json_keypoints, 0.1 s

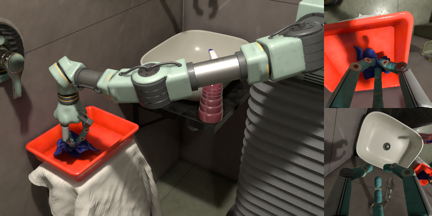R 591 -198 1166, 0 0 -100, 0 100 0, 30, tips 0 -23 147, 20 12 147, -20 12 147. L 598 508 778, 5 2 -100, -41 91 0, 5, tips 0 9 146, 9 -6 147, -10 -6 146. Camera -185 1056 1482, 52 -66 -54, -79 -61 -1
{"right": {"points": [591.7, -197.5, 1286.3, 591.4, -222.8, 1166.3, 591.5, -172.6, 1166.2], "thumb": [0.0, -23.1, 146.7], "index": [20.0, 11.5, 146.5], "middle": [-20.0, 11.5, 146.5]}, "left": {"points": [591.5, 505.6, 898.0, 592.3, 520.1, 778.2, 602.7, 496.9, 778.1], "thumb": [0.0, 9.5, 146.4], "index": [8.7, -6.1, 146.7], "middle": [-10.4, -6.1, 146.2]}}

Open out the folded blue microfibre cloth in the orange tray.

{"right": {"points": [591.5, -197.9, 1286.3, 591.3, -223.1, 1166.3, 591.4, -172.7, 1166.3], "thumb": [0.0, -22.9, 147.0], "index": [20.0, 12.0, 147.2], "middle": [-20.0, 12.0, 147.2]}, "left": {"points": [593.7, 492.1, 956.9, 591.9, 524.5, 837.4, 608.7, 466.4, 836.7], "thumb": [0.0, -21.4, 123.5], "index": [-28.5, 16.5, 109.4], "middle": [26.3, 15.6, 111.4]}}
